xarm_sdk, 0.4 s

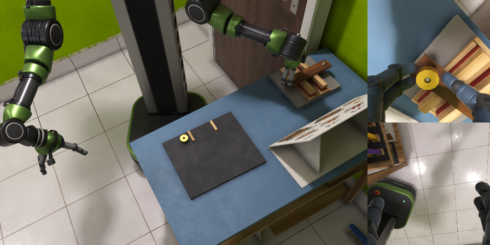R 598 -221 135, 2 0 -100, 45 -89 1, 126, tips 0 -75 146, 12 74 147, -12 74 147. L 206 602 84, 0 1 -100, -91 41 0, 36, tips 0 27 146, 12 -26 147, -12 -26 147. Base. Camera 1111 340 1122, -55 -12 -82, -5 99 -11
right.set_servo_cartesian([598.2, -220.8, 134.8, 179.4, -1.3, 26.6])
right.set_gripper_position(850)
right.move_thumb(0.0, -74.9, 145.6)
right.move_index(11.5, 73.6, 146.7)
right.move_middle(-11.5, 73.6, 146.7)
left.set_servo_cartesian([206.4, 601.6, 84.2, 179.9, 0.6, -114.5])
left.set_gripper_position(245)
left.move_thumb(0.0, 27.3, 145.6)
left.move_index(11.5, -26.0, 146.6)
left.move_middle(-11.5, -26.2, 146.7)
base.move(0.0, 0.0, 0.0)

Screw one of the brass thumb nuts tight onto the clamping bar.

right.set_servo_cartesian([598.2, -220.7, 134.8, 179.4, -1.3, 26.6])
left.set_servo_cartesian([206.5, 601.5, 84.5, 180.2, 0.0, -96.1])
left.set_gripper_position(172)
left.move_thumb(0.0, 22.2, 145.5)
left.move_index(11.5, -21.0, 146.6)
left.move_middle(-11.5, -20.3, 146.8)
base.move(0.0, -0.2, 0.0)
